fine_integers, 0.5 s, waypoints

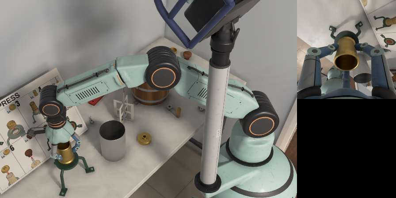R 228 601 164, 0 0 -100, 70 -72 0, 46, tips 0 -31 146, 26 16 146, -27 15 146. Base. Camera -568 685 1205, 62 -32 -72, -44 -90 2
22823,60090,16388,29106,11777,-50,4561,0,-3074,14621,2617,1600,14603,-2703,1518,14646,0,0,0

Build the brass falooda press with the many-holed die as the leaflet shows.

22834,60097,16538,28937,12159,-36,5007,0,-3420,14639,2906,1773,14631,-2995,1691,14673,-33,-40,1
